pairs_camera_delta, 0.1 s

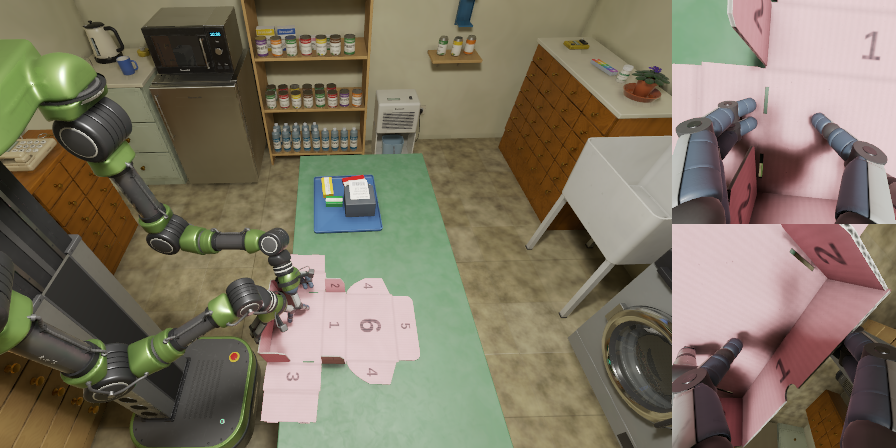R -187 315 1042, -7 72 69, -79 38 -48, 92, tips 0 -56 146, 12 53 147, -12 55 147. L -97 238 1144, 40 58 71, -1 78 -63, 60, tips 0 39 146, 12 -38 146, -12 -37 147. Base. Camera 1870, -1 -67 -74

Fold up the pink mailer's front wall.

R: position x=+4 y=+10 z=+11 rotation rx=-4.2 ry=-5.0 rz=+3.2 grip=-4 thumb thumb_x=+0 thumb_y=+0 thumb_z=+0 index index_x=+0 index_y=-8 index_z=+1 middle middle_x=+0 middle_y=+0 middle_z=+1 | L: position x=-1 y=+8 z=+9 rotation rx=+0.4 ry=-0.2 rz=+0.6 grip=+6 thumb thumb_x=+0 thumb_y=+4 thumb_z=+1 index index_x=+0 index_y=+0 index_z=+0 middle middle_x=+0 middle_y=-2 middle_z=+2 | base forward=+0 left=+0 turn_left=+0.0
